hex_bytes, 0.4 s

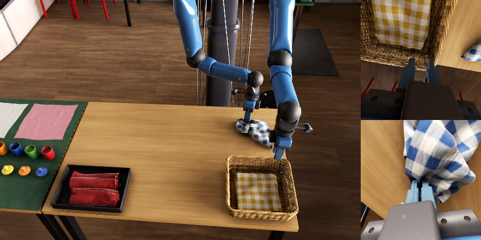R 295 1136 1094, -8 97 -23, -33 -25 -91, 8. L 348 986 763, 0 100 -3, 10 3 99, 25. Base. Camera 1156, -2 72 70, 100 3 0

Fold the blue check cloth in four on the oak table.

80084073C7DD80C801F45800800800800800800BD2800800800
